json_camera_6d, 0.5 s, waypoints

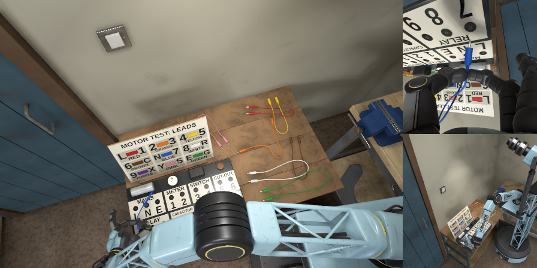R -262 353 1004, 9 -29 95, -100 -3 9, 0, tips 0 -16 158, 30 95 176, 0 4 161, -30 94 176. Camera 1172, -6 -42 -91
{"arm": {"position": [-0.262, 0.353, 1.004], "rotation": [-0.006, 0.955, 0.296, -0.996, -0.033, 0.085], "gripper": 0.000, "thumb": [0.000, -0.016, 0.158], "index": [0.030, 0.095, 0.176], "middle": [0.000, 0.004, 0.161], "ring": [-0.030, 0.094, 0.176]}}

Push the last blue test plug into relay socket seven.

{"arm": {"position": [-0.261, 0.359, 1.008], "rotation": [-0.004, 0.955, 0.296, -0.996, -0.029, 0.080], "gripper": 0.000, "thumb": [0.000, -0.012, 0.156], "index": [0.030, 0.100, 0.174], "middle": [0.000, -0.003, 0.157], "ring": [-0.030, 0.100, 0.174]}}
